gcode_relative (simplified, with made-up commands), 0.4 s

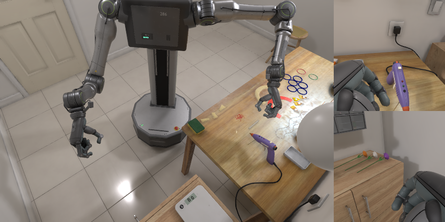R 793 -184 221, 19 57 -80, 96 -27 3, 30, tips 19 23 128, 19 89 130, 8 52 89, -12 48 79, -25 47 71. L 444 632 157, 39 -52 -76, -75 -66 7, 10, tips 21 -35 128, 21 -75 129, 7 -52 88, -12 -48 78, -25 -46 71. Camera 1171 182 1052, -61 -7 -79, -12 99 0

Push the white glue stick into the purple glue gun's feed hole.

T1 G91 G1 X-0.7 Y91.7 Z-2.8 A-2.9 B-2.8 C15.8 S29.7
T2 G91 G1 X-38.3 Y42.5 Z-38.8 A7.5 B3.5 C1.2 S10.5
T2 M100 (thumb) 0.0 -0.1 1.0
